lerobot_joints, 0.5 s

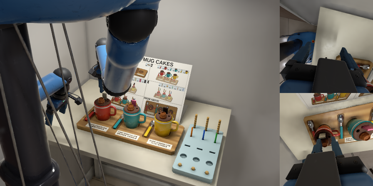R joints -48 32 67 0 -99 35, 443 189 169, 0 0 -100, 22 -98 0, 31. L joints 6 -33 124 -16 -94 97, 217 294 102, -7 27 -96, 97 24 0, 94. Torso joints 845. Base. Camera -432 -582 843, 72 47 -51, 56 -83 3
{"right_j1.pos": -48.1, "right_j2.pos": 32.1, "right_j3.pos": 66.6, "right_j4.pos": -0.1, "right_j5.pos": -98.7, "right_j6.pos": 35.3, "right_grip.pos": 33, "left_j1.pos": 6.4, "left_j2.pos": -32.9, "left_j3.pos": 124.5, "left_j4.pos": -16.2, "left_j5.pos": -93.8, "left_j6.pos": 96.9, "left_grip.pos": 100, "t1.pos": 845.0, "forward.pos": 0.0, "left.pos": 0.0, "turn_left.pos": 0.0}

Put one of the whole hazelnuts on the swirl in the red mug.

{"right_j1.pos": -42.3, "right_j2.pos": 15.1, "right_j3.pos": 90.7, "right_j4.pos": -0.1, "right_j5.pos": -106.0, "right_j6.pos": 29.5, "right_grip.pos": 33, "left_j1.pos": 6.6, "left_j2.pos": -32.8, "left_j3.pos": 124.4, "left_j4.pos": -16.2, "left_j5.pos": -93.7, "left_j6.pos": 96.8, "left_grip.pos": 100, "t1.pos": 845.0, "forward.pos": 0.0, "left.pos": 0.0, "turn_left.pos": 0.0}
